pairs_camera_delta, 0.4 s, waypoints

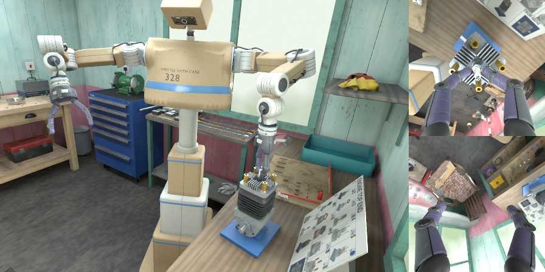R -492 -38 871, 25 97 1, 95 -25 18, 120, tips 0 -68 146, 0 68 147. L 199 127 831, -5 93 36, 5 36 -93, 22, tips 0 19 146, 0 -19 147. Base. Camera 1519, 6 -93 -36

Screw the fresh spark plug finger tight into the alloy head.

R: position x=+0 y=+0 z=+0 thumb thumb_x=+0 thumb_y=+0 thumb_z=+0 index index_x=+0 index_y=+0 index_z=+0 | L: position x=-1 y=+0 z=-1 rotation rx=+2.4 ry=-44.1 rz=-16.9 grip=+1 index index_x=+0 index_y=+0 index_z=+0 | base forward=+0 left=+0 turn_left=+0.0
